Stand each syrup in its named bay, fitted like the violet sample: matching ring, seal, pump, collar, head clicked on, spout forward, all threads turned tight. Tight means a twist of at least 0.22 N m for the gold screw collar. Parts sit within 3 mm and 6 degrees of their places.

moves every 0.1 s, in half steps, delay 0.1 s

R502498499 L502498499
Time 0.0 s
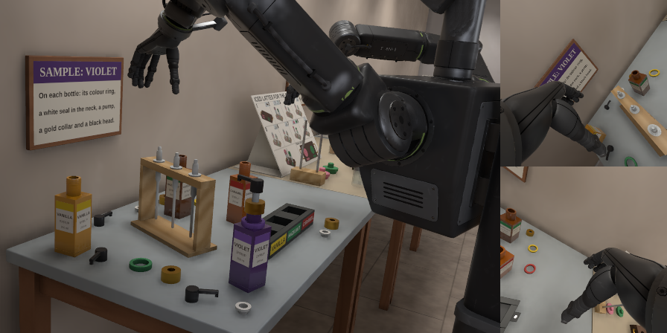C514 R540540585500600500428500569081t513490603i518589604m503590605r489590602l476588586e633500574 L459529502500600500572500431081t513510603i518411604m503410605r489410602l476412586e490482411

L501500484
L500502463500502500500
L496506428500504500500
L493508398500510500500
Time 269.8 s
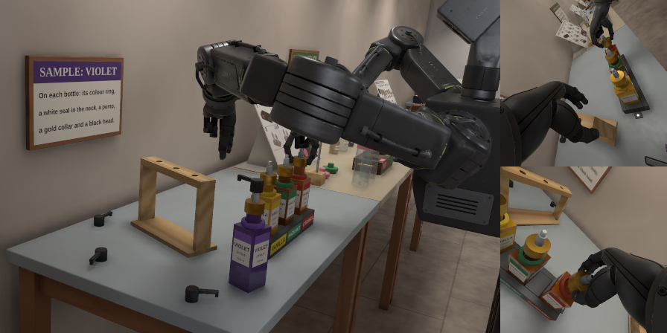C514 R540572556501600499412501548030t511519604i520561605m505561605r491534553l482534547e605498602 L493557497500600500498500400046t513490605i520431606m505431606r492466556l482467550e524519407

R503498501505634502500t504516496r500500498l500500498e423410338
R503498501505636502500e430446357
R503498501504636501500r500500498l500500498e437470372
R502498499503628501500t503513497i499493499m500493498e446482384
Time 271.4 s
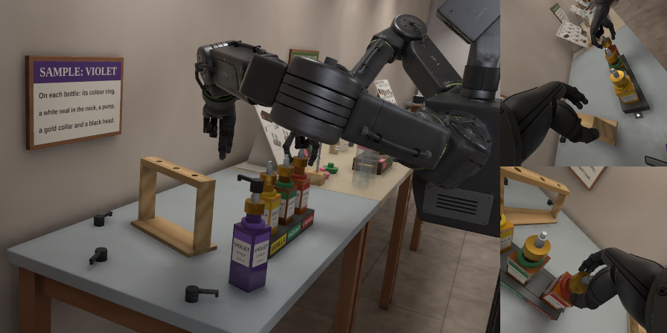C514 R540572556502600500406501534038t512514604i520564605m506565605r492533554l482532549e604492596 L493557497500600500498500400046t513490605i520431606m505431606r492466556l482467550e524519407

R501498504499410504500t500504500i500495500
Rt500501500i500499500
R501498502499482503500t500508499i500496500m500495499r500500498l500500499
Rt500515497i499494499m500493498l500500498
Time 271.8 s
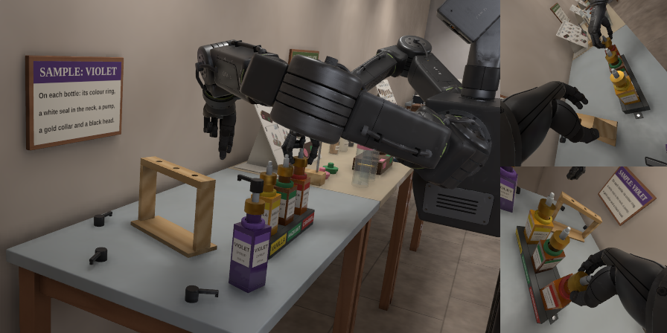C514 R540572556500600501401500487033t513516604i520561605m506562606r492534556l482533550e614503609 L494557497500600500498500400046t513490605i520431606m505431606r492466556l482467550e524519407

Rt500512498i499495499m500495498r500500497
Rt500513497i499494498m500493498l501500498
Rr500500498l501500498
R502498499500522500500i500494499r500500498
R502500499500562500500r500500498l500500498
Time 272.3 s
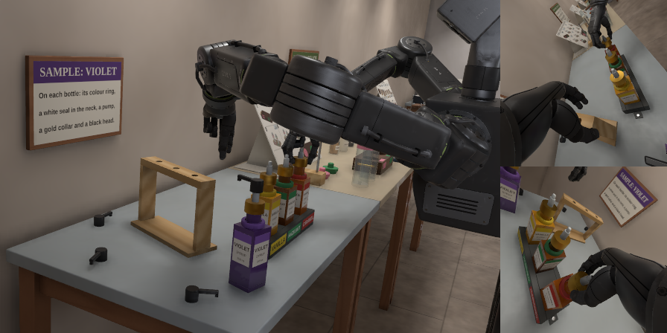C514 R540572556500600500401500486030t513518604i520560605m506561605r492534552l483533547e615504609 L493557496500600500498500400046t513490605i520431606m505431606r492466556l482467550e524519407

R502500499500600500500
R502498499501622502500t501513497r500500498l500500498e414456437
R501500497501630502500t501515497i499493499m499491498r500500498e405426400
R501500497503632501500t502517496i498492498m499490497r500501498l500501498e410400360
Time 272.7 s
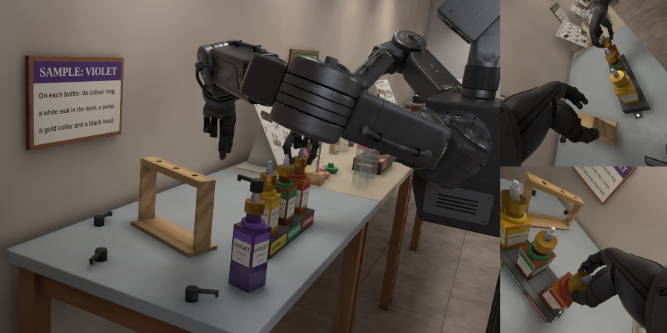C514 R540572556501600500405501531030t512518604i521560605m506562605r492533550l482533545e607500604 L493557496500600500498500400046t513490605i520431606m505431606r492466556l482467550e524519407

R504498499504634501500t502518496i498491498e418398336
R504498501504636501500i499492498r500501499e426428348
R503498501504636501500r500501499l500501499e434456362
R503500501503634501500e441472370
